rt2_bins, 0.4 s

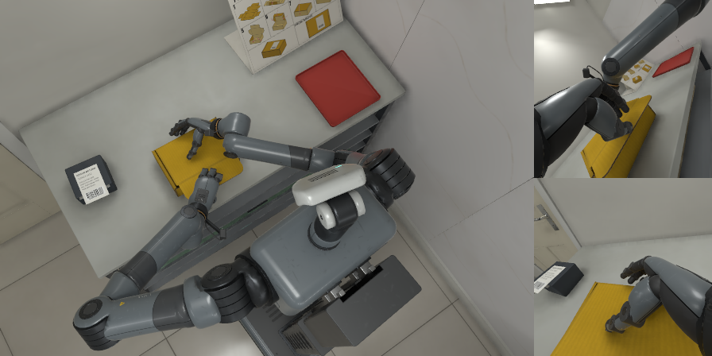R 599 47 99, 0 75 -66, 99 -10 -11, 85, tips 16 -4 123, 28 97 125, 6 97 125, -17 96 121. L 410 48 138, 32 -39 -86, -55 67 -50, 18, tips 17 -30 123, 25 -64 124, 6 -64 125, -14 -63 121. Base. Camera -35 257 1572, 24 -23 -94, -61 -79 4

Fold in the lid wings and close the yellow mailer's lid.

0 129 127 128 128 128 128 32 128 129 128 128 128 128 128 128 128 128 128 128 128 128 128 128 128 128 210 128 128 128 128 128 128 128 128 128 128 128 128 128 128 128
